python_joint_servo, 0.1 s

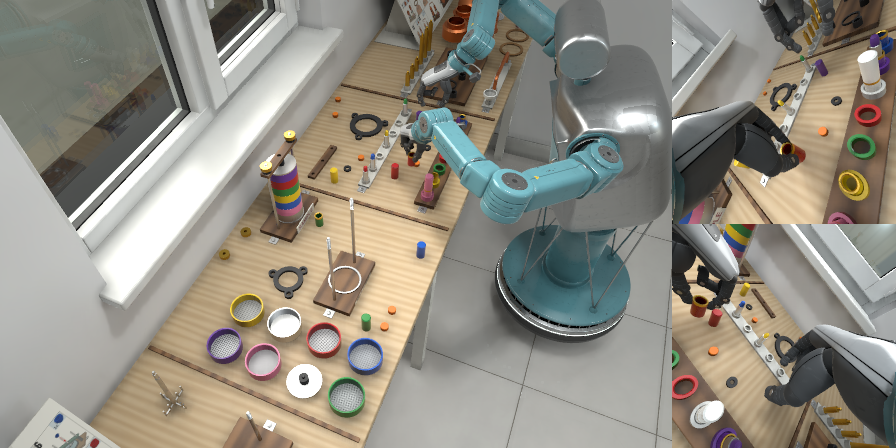R joints 140 27 -99 115 80 -82 89, 542 -61 152, 0 0 -100, 100 0 0, 25, tips 15 19 124, 15 75 125, 6 44 74. L joints 129 44 -101 105 97 -53 12, 585 115 101, 0 0 -100, -64 77 0, 7, tips 15 -32 124, 15 -63 126, 6 -44 65. Torso joints 107. Base. Camera 541 1281 1177, 15 -63 -76, -98 -17 -5
right.servo_j([2.451, 0.467, -1.722, 2.001, 1.399, -1.429, 1.549])
right.gripper.move(0.025)
right.move_thumb(0.015, 0.019, 0.124)
right.move_index(0.015, 0.075, 0.125)
right.move_middle(0.006, 0.044, 0.074)
left.servo_j([2.251, 0.773, -1.761, 1.839, 1.687, -0.922, 0.210])
left.gripper.move(0.007)
left.move_thumb(0.015, -0.032, 0.124)
left.move_index(0.015, -0.063, 0.126)
left.move_middle(0.006, -0.044, 0.065)
torso.move(0.107)
base.move(0.000, 0.000, 0.000)

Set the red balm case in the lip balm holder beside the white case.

right.servo_j([2.449, 0.466, -1.723, 2.002, 1.396, -1.428, 1.552])
right.move_index(0.015, 0.074, 0.125)
right.move_middle(0.006, 0.044, 0.075)
left.servo_j([2.311, 0.719, -1.799, 1.991, 1.588, -0.889, 0.458])
left.gripper.move(0.000)
left.move_thumb(0.016, -0.047, 0.119)
left.move_index(0.017, -0.047, 0.120)
left.move_middle(0.006, -0.045, 0.063)
